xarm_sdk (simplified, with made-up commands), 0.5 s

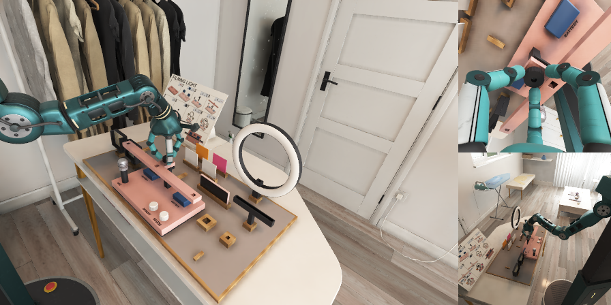R 408 387 167, 1 1 -100, -38 -93 -1, 33, tips 0 -25 151, 22 13 152, -21 12 151. Base. Camera 739 -209 595, -18 84 -51, 96 27 11
arm.set_servo_cartesian([407.9, 386.8, 166.8, -179.5, -0.2, -22.1])
arm.set_gripper_position(192)
arm.move_thumb(0.0, -24.6, 151.1)
arm.move_index(22.4, 12.9, 151.9)
arm.move_middle(-21.1, 12.2, 151.1)
base.move(0.0, 0.0, 0.0)

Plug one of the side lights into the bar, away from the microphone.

arm.set_servo_cartesian([406.6, 386.8, 165.5, -179.6, -0.2, -22.1])
arm.set_gripper_position(214)
arm.move_thumb(0.0, -27.0, 152.3)
arm.move_index(23.5, 14.0, 152.9)
arm.move_middle(-23.5, 13.4, 152.3)
